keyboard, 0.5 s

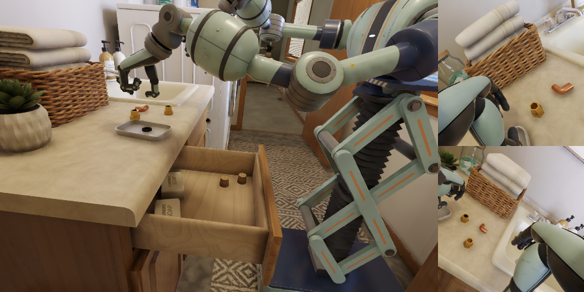R -43 45 818, 0 100 0, -100 0 10, 96, tips 15 -12 123, 21 106 124, 4 106 125, -13 107 122. L -206 153 607, -5 100 8, 99 6 -14, 18, tips 17 -23 106, 17 -70 108, 6 -43 74, -10 -40 66. Camera 403, 3 42 91, 100 -7 0

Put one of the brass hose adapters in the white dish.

L> a19 r13 w32 i5 q17 j2
